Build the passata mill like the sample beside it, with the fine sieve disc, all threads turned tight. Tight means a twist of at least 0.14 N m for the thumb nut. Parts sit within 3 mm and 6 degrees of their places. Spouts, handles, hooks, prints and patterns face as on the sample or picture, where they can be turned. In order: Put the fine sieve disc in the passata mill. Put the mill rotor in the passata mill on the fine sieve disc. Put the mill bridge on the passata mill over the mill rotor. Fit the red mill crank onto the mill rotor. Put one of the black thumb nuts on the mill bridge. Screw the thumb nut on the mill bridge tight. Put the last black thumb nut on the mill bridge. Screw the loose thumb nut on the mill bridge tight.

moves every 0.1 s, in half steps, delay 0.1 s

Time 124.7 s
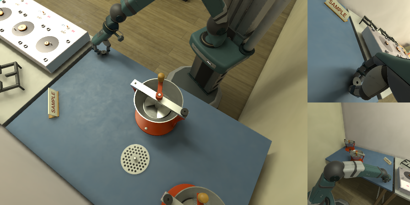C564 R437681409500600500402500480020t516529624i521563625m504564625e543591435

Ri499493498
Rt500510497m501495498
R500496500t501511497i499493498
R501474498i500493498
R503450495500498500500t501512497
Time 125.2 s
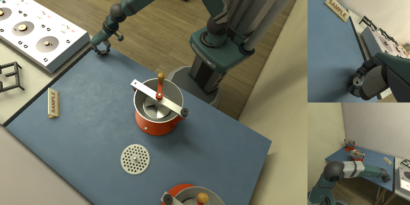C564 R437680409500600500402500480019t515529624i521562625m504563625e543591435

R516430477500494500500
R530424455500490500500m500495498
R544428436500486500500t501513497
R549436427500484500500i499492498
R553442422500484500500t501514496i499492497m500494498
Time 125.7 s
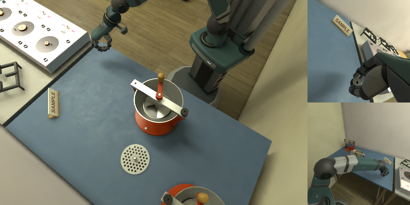C564 R444663399500600500404500472019t515529624i521562625m504563625e551586434

R555446419498484499500t501515496i499491497
R556448417499482497500
R554448416501482498500
R554448416500482500500
R556448417500482500500
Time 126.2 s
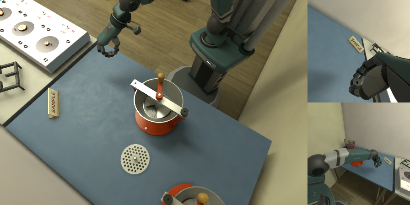C564 R458648378500600500410500457018t515529624i521562625m504563625e560583432

R557450415500482500500
R557450415500482500500
R557450415500482500500
R558452416500482500500
R558454416500482500500
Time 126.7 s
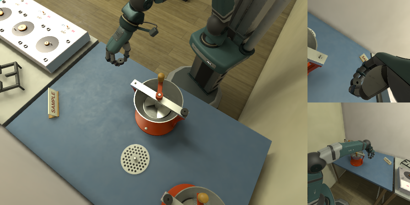C564 R472635357500600500418500442018t515529624i521562625m504563625e566582428

R558458416500482500500
R553472422500482500500
R546490432500486500500
R532518456498492499500
R515536479498496499500
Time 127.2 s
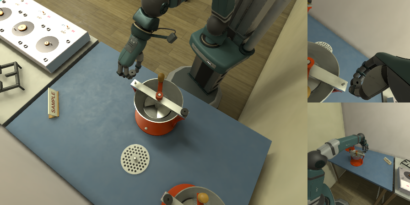C564 R485628338500600500428500431018t515529624i521562625m504563625e566583423

R507530493
hold
hold
hold
R502504501
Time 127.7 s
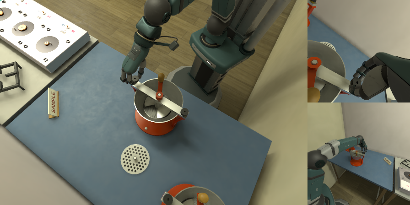C564 R486633337500600500429500430018t515529624i521562625m504563625e567583422

R503508502
R499508502
R496506500500500500500
R494506499
R496506500
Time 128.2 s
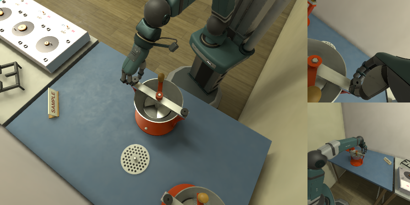C564 R486635337500600500429500430018t515529624i521562625m504563625e567583422

R498504499
R502504497
R504502500
R505502503
R501502506
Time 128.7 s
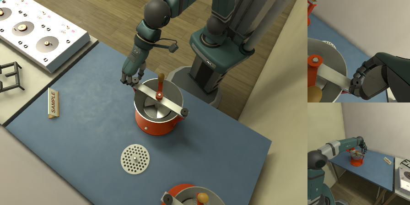C564 R486635337500600500429500430018t515529624i521562625m504563625e567583422

R496502507
R496506502
R499508497
R501508498
R500502500
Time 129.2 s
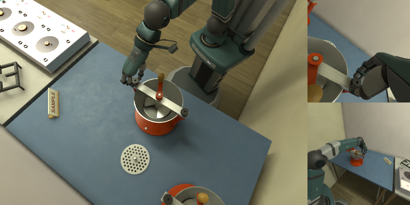C564 R486637337500600500429500430018t515529624i521562625m504563625e567583422

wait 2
Rt500507498i500495499m500497499
Rt499500500i500499500m500499500
Rt500498500i500502500m500502500
Rt500496500i500504500m500504500
Rt500495500i500506500m500507500
Rt500495500i500506500
Rt500498500
Rm501501500
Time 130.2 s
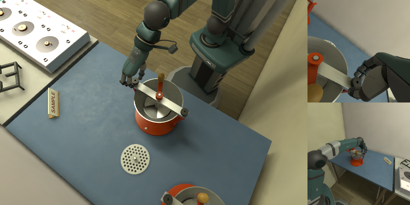C564 R486637337500600500429500430030t515524624i521569625m503570625e567583422

hold
hold
R494494499
R489488491
R497490475500496500500
R505496461500494500500
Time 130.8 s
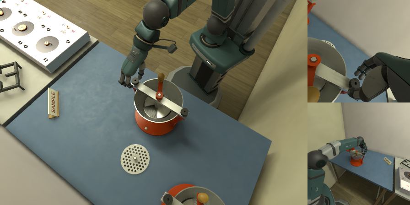C564 R485636336500600500428500430033t515523624i521571625m504571625e566583421

R490500459
R464502471500500500500t500505499
R453504500500506500500
R457502528500508500500t496505499
R483502546500506500500t494501500
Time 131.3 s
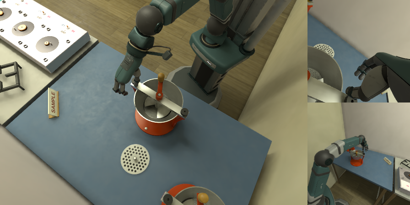C564 R480635329500600500429500430031t520525624i521571625m504571625e560587415

R513502548499504502500t495498501
R538502530500498500500t497495501
R549502504500494500500t500493502
R540502473500492500500t502493501
R521502454500492500500t504496501
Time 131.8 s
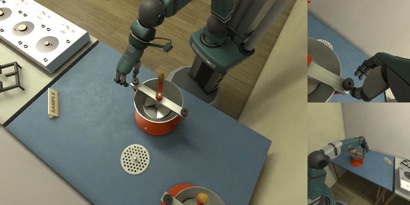C564 R483635337500600500428500431030t510525624i521571625m504571625e565583421

R488504455t505499500
R463504468500500500500t504503500
R453504500500506500500
R457504528500508500500t497505499
R482504548500508500500t492503500
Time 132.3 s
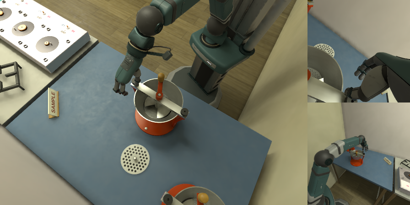C564 R480635329500600500429500429034t523522625i521571625m504571625e560587415

R512502550t492497500
R541502530500498500500t493493501
R552502504500494500500t497491501
R539502475500492500500t501492501
R518502455500492500500t503495501
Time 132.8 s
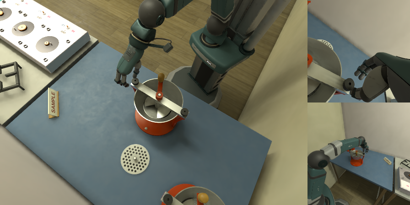C564 R483635337500600500428500431031t510524624i521571625m504571625e565583421

R488504455t504498501
R465504469500500500500t504503501
R453504500500506500500t502506500
R455504527499508502500t497507499
R481502547499508502500t492505499
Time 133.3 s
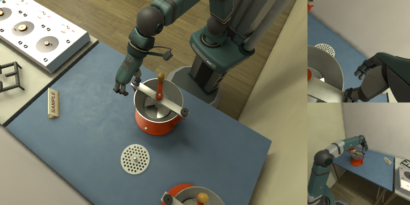C564 R481635329501600500429501429036t523519625i521571625m504571625e560587415

R508502552t490498500
R536500529500498500500t492493501
R549500504500494500500t496491501
R540508496t500492501
R525512501t504495501
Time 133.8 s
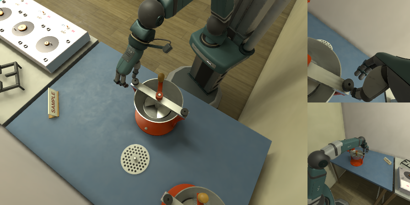C564 R483636337500600500428500431031t508525624i521571625m504571625e565584421

R510508504500498500500t505499501
R503502502t504502500
hold
hold
R484500518500504500500
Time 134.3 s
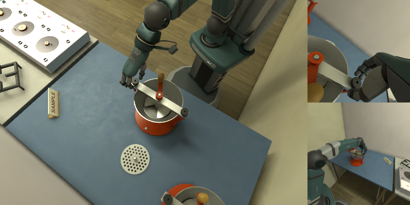C564 R486637337500600500429500430033t515522624i521571625m504571625e567583422

R472502527500508500500
R484502500500502500500
R509502463500494500500
R540500454500488500500
R557500469500488500500
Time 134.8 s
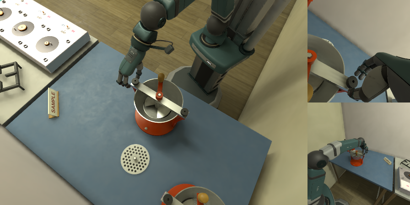C564 R484638336500600500428500430035t514521624i521571625m504571625e565583421

R531498510500498500500t501503500
R490498548500508500500
R453500553500514500500
R440502536501514498500
R466502494501504498500i499497500m500498499
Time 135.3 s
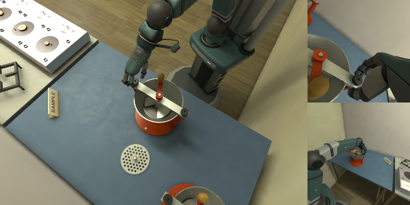C564 R486637340500600500428500430034t515523624i522573626m504572626e568582424

R509500454500492500500
R547500447499486502500
R559498466499488502500
R530498509500498500500
R490500548500508500500
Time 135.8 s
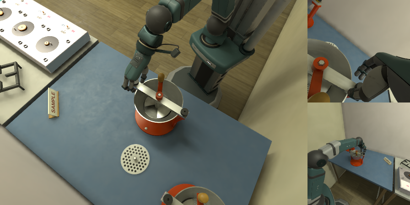C564 R489638333500600500431500427033t515523625i521570626m504570625e567583421

R453502553500514500500
R440500536500512500500
R468500495501502498500
R509500454500492500500
R547500447500486500500
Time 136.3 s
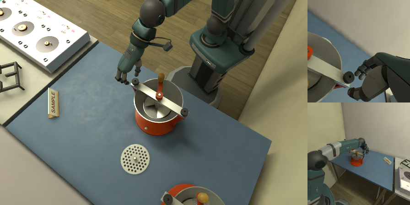C564 R482638340500600500427500432032t515523625i521571626m505571625e566583423

R559500466500488500500
R531500510500498500500
R490500548500508500500
R453500553500514500500
R440500536500514500500
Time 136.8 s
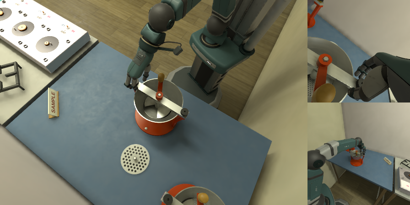C564 R489638337500600500430500429034t515523625i521571626m505574626e569582424

R468500495500504500500i500497499
R509500454500492500500
R547500447502486501500
R559500466500486500500
R530500509500498500500
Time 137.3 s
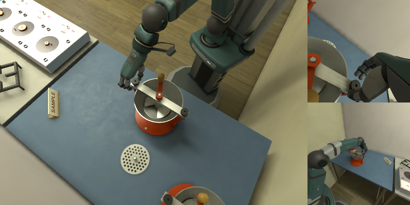C564 R486638334500600500430500429034t514521625i521570625m505571625e566583421

R490500548500508500500
R453500553500514500500
R440500536500514500500
R468500495500504500500
R509500454500492500500
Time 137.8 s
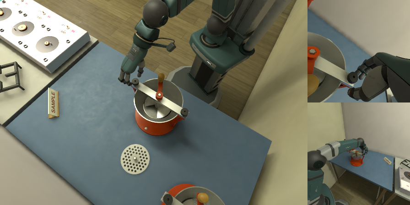C564 R483638341500600500426500432033t515523625i521571625m505571625e567582424

R547500447500486500500
R559500466500488500500
R531500510500496500500
R490500548500508500500
R453500553500514500500
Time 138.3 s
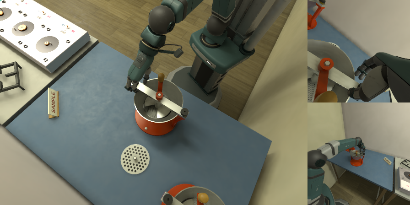C564 R491638334500600500431500427032t515523625i521570625m505571625e568582422

R440500536500514500500
R466500494500504500500
R509500454500492500500
R547500447500486500500
R559500466500488500500
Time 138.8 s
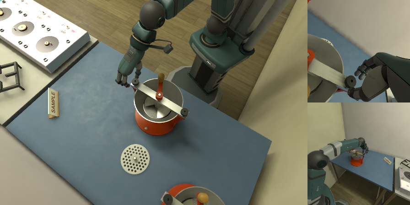C564 R483638337500600500428500431034t513521625i521570625m505571625e565583421

R530498509500498500500
R490500548500508500500
R455500554500514500500
R440500536500512500500
R465500495500502500500i499497500
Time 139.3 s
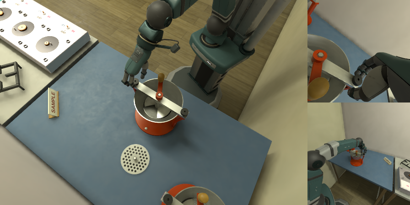C564 R487638339500600500428500431035t515523625i522573626m505572625e568582424

R508500456500492500500
R547500447500486500500
R562500463500486500500
R547500500500494500500
R520500533500502500500
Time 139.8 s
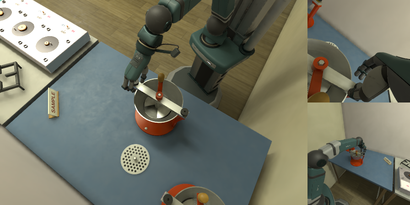C564 R490638333500600500432500427033t514522625i521570625m505571625e567583421

R493498542500508500500
R478500536500508500500m499498500
R468502537500510500500m499492499
R466500536501510498500m498488498
R461500521501508498500m499486497
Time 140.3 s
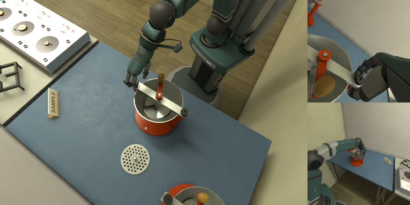C564 R489638339499600500429499429038t515523624i522574626m505579627e570581425

R461500502503500502500i497491499m499488497
R491500480516470512500i498491499m500499500
R520502468531438522500i500498499m500503501
R525502478537424532500i501501500m500505501
R515504491533428534500
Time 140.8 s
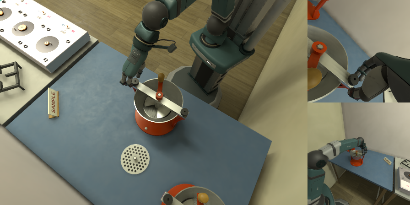C564 R485638338491599511444504417030t515523624i520569625m504568625e566583421

R508502498520454521500
hold
R500500500502498501500
hold
hold
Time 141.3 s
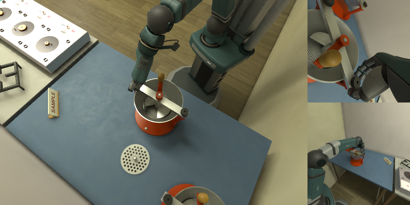C564 R487638337470593519474511404032t515524624i521570625m504571625e567583421

hold
Rt500506500i500495500m500495500
hold
Ri500494500m500495500
Ri500494500m500495500
Rt500499500i500499500m500495500
R500500500500500500500m500498500
Rt501516495i499488496m501496498
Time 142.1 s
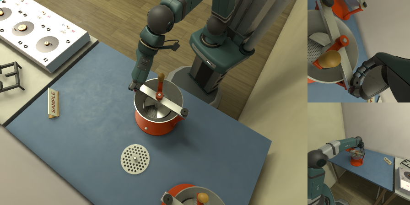C564 R487638337470593519474511404023t515527625i521566626m504564626e567583421

Rt503531488i499479492m501492496
Rt505541481i499471488m501487494
Rt504539481
Rt504538482
hold
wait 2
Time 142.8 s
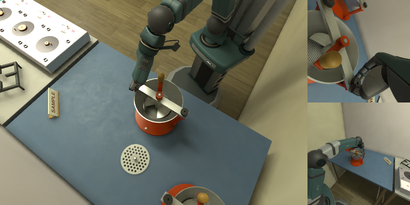C564 R487638337470593519474511404018t515530624i516563625m504563625e567583421

R498500503497506498500
R493498503486530484500
R491496504476558471500t504539481i504473488
R487496506466572467500
R488496509459574470500
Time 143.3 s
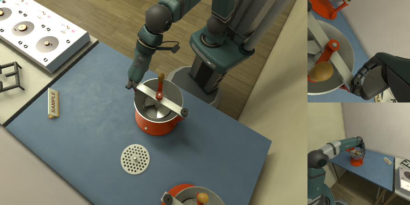C564 R487638337488598513450505414018t512530624i518562625m504563625e566583420

R491498511456570476500i501475489
R490498513454564479500
R492498516451556484500t514538482m500485493
R494500517452548490500
R496502514470528496500t516538482i505473488m501486494
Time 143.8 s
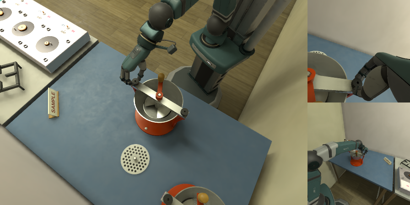C564 R486637337504596474411492456018t506531623i515563625m504564625e571581427

R498502508488510500500
R496502507
hold
R497502505500502500500t512529489i502478491m500489495
Rt504510498i501493498m500496499
Rt500499500i499501500m500501500
Rt499497500i499503500m500503500
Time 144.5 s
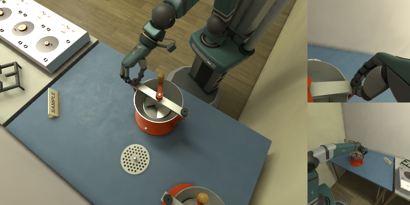C564 R486637338503594465407490464018t508531623i518564626m505564625e573579429

Rt499495500i499505500m500505500
Rt504492500i501506499m500506500
Rt506494501i502504500m500503500
Rt506497501i502501500
Rt504500501i502499500
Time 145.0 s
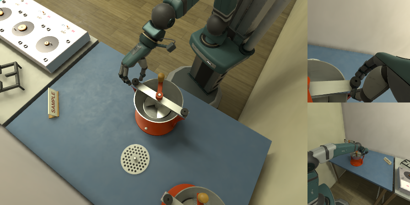C564 R486638338503594465407490464033t510523624i518571625m505571625e573579430

hold
Rt502501500i501500500
Ri501500500
hold
R500500500502498501500
R499498497512488503500
R500498493525476506500
